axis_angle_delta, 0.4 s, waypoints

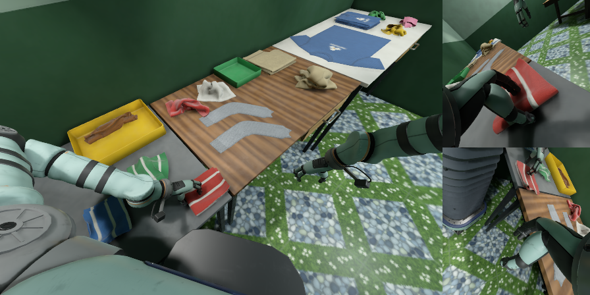R 422 -209 854, 0 -24 -97, 2 97 -24, 53, tips 13 7 104, 18 72 106, 3 72 105. L 286 182 797, -2 -25 -97, -79 59 -13, 50, tips 14 1 104, 17 -62 105, 4 -62 105. Base. Head 14 49. Camera 118 20 1384, 56 16 -81, 25 -97 -2

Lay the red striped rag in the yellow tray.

right position: 0.0 0.0 0.0; gripper: 5.3; thumb: 0.0 0.0 0.0; index: 0.0 0.1 0.0; middle: 0.0 0.0 0.0
left position: 0.6 -0.6 -0.5; rotation: -0.65 -0.75 0.11 1.4; gripper: 2.9; thumb: -0.1 -0.3 0.0; index: 0.0 0.7 0.0; middle: 0.0 0.8 0.0
base: 0.0 0.0 0.0
head: -0.1 0.0
